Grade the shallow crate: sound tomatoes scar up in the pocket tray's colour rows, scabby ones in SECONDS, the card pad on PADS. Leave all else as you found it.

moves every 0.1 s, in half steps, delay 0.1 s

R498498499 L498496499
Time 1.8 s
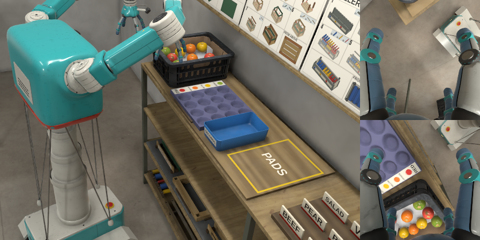C535 R499693649500600500443500582126t500427623i572500623m500572623r428500623e495635577 L448704735500600500558500419126t500573623i573500623m500427623r427500623e380661755

R498490499 L498490499
R498476499e511502499 L498476499e504502501
R497460497e518498497 L498460499e506496502
R498456499e517490499 L498456499e506486502
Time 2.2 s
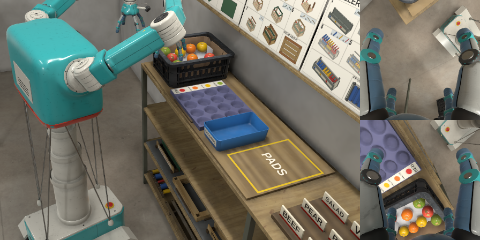C535 R499688649500600500443500582126t500427623i572500623m500572623r428500623e497634577 L448699735500600499558500418126t500573623i573500623m500427623r427500623e380660755

R498460499e516488500 L498460499e504482501
R497474500e514498502 L498474499e504488501
Re511510502 Le503502500
hold
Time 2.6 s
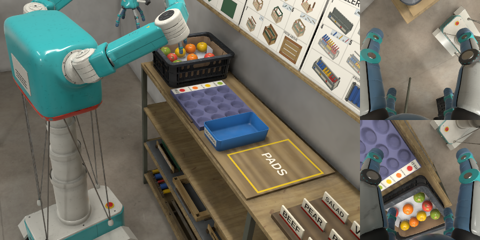C535 R499683649500600499443500582126t500427623i572500623m500572623r428500623e500634577 L448694735499600499558500419126t500573623i573500623m500427623r427500623e381658755

hold
hold
hold
B498500498
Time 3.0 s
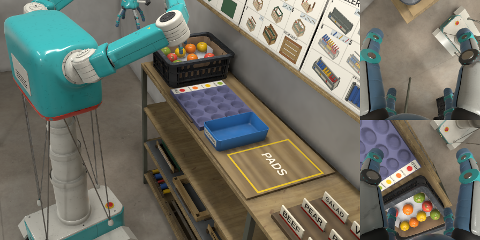C535 R499683649500600500443500582126t500427623i572500623m500572623r428500623e500634577 L448694735499600499558500419126t500573623i573500623m500427623r427500623e381658755

B490500491
B478500480
L492492493 B466500468
R492492491 B456500457
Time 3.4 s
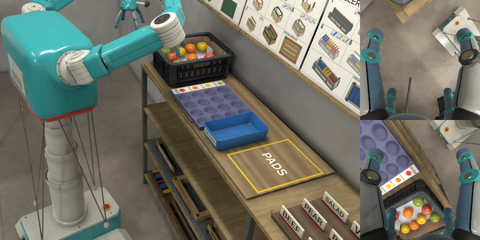C535 R493683639500600499447500585126t500427623i572500623m500572623r428500623e490634567 L446694728499600499554500416126t500573623i573500623m500427623r427500623e380658750

L497496497 B447500447
L501498498 B441500439
B438499433
L497496497 B438498429
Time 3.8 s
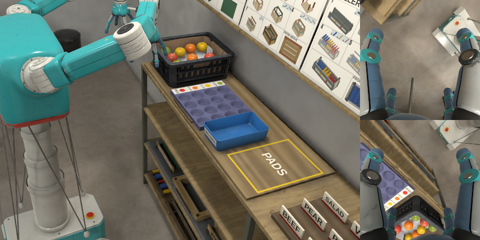C535 R469682610500600500459500591126t500427623i572500623m500572623r428500623e460634542 L435693704499600500542500409126t500573623i573500623m500427623r427500623e374658738

R498498499 B441498425
B447498426
B455497431
B466495442
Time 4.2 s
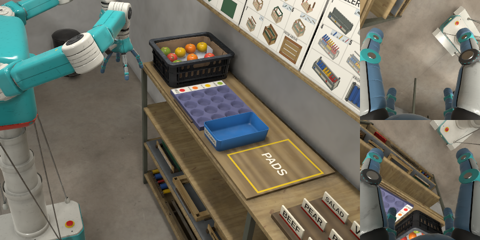C535 R450682589500600500470500595126t500427623i572500623m500572623r428500623e430634521 L427693687500600500531500405126t500573623i573500623m500427623r427500623e370658726

R502498504 B478494453
L503500503 B491494463
R506500502
hold
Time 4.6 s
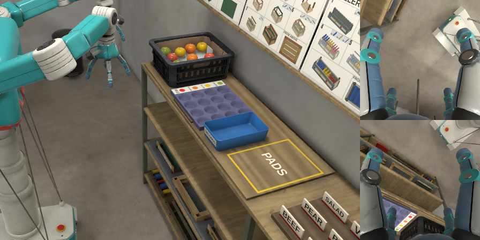C535 R444683579500600500478500598126t500427623i572500623m500572623r428500623e418634512 L429694678499600500523500403126t500573623i573500623m500427623r427500623e375658722

R496496505 L495496506
L490494502
hold
hold
